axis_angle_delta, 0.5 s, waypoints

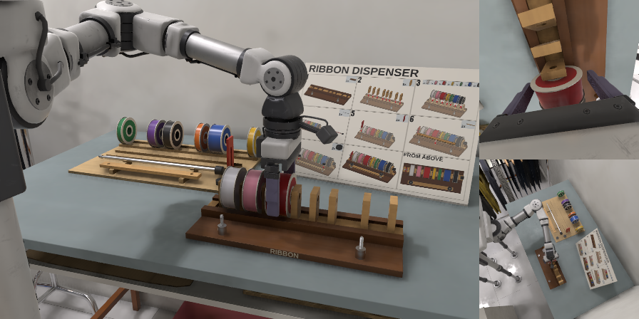R 585 -240 64, 1 0 -100, -99 -13 -1, 104. Base. Camera -62 -500 383, 83 45 -33, 47 -88 -2

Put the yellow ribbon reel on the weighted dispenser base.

position: 2.4 2.8 7.4; rotation: 0.67 -0.74 -0.11 0.4
base: 0.0 0.0 0.0
